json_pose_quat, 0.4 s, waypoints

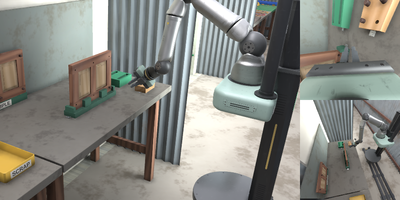R 607 38 66, 79 -9 -60, -60 -27 -75, 10. Base. Camera -182 1504 690, 39 -83 -39, -89 -44 6
{"arm": {"position": [0.607, 0.038, 0.066], "rotation": [0.237, -0.702, 0.555, -0.379], "gripper": 0.010}, "base": [0.000, 0.000, 0.000]}

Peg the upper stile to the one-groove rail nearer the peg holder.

{"arm": {"position": [0.591, 0.002, 0.074], "rotation": [0.280, -0.500, 0.780, -0.254], "gripper": 0.018}}
